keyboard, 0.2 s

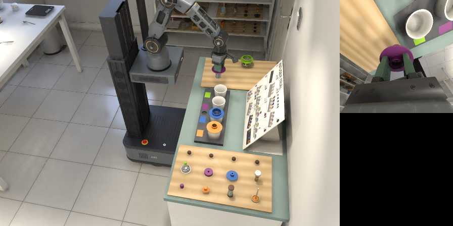R 198 1102 1359, 0 100 0, -52 0 -85, 32. Base. Camera 1268, -6 73 68, 100 8 0

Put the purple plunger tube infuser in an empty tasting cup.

> a4 r6 s44 e1 x6
